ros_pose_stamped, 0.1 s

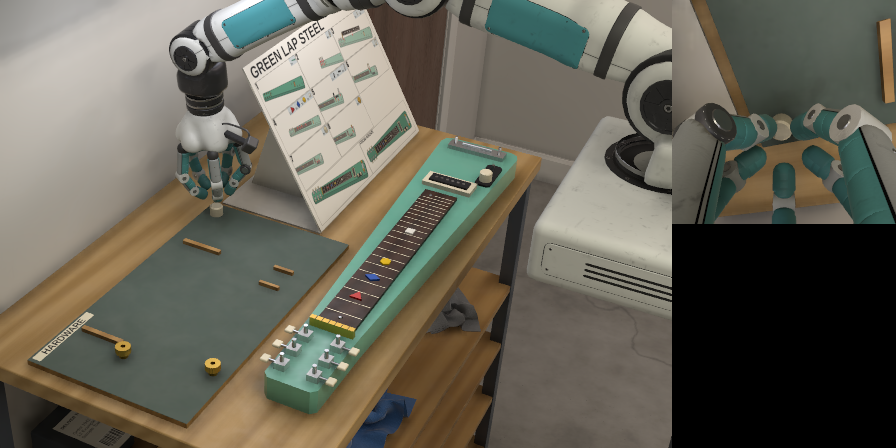R 755 -50 68, -5 -8 -100, 94 33 -7, 29, tips 0 -22 146, 21 -7 146, 13 18 146, -13 18 146, -21 -7 146. Base. Camera -55 1243 976, 35 -77 -54, -90 -44 4
pose: {position: {x: 0.7547, y: -0.0500, z: 0.0681}, orientation: {x: 0.576, y: 0.816, z: -0.046, w: 0.002}}
gripper: {position: 0.0287}
thumb: {thumb_x: 0.0000, thumb_y: -0.0223, thumb_z: 0.1465}
index: {index_x: 0.0211, index_y: -0.0074, index_z: 0.1461}
middle: {middle_x: 0.0132, middle_y: 0.0180, middle_z: 0.1463}
ring: {ring_x: -0.0131, ring_y: 0.0181, ring_z: 0.1465}
little: {little_x: -0.0210, little_y: -0.0067, little_z: 0.1463}
base: {forward: 0.0000, left: 0.0000, turn_left: 0.000}

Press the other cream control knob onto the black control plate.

pose: {position: {x: 0.7597, y: -0.0574, z: 0.0499}, orientation: {x: 0.575, y: 0.817, z: -0.044, w: 0.007}}
gripper: {position: 0.0285}
thumb: {thumb_x: 0.0000, thumb_y: -0.0218, thumb_z: 0.1466}
index: {index_x: 0.0207, index_y: -0.0074, index_z: 0.1462}
middle: {middle_x: 0.0128, middle_y: 0.0175, middle_z: 0.1466}
ring: {ring_x: -0.0131, ring_y: 0.0183, ring_z: 0.1464}
little: {little_x: -0.0208, little_y: -0.0065, little_z: 0.1461}
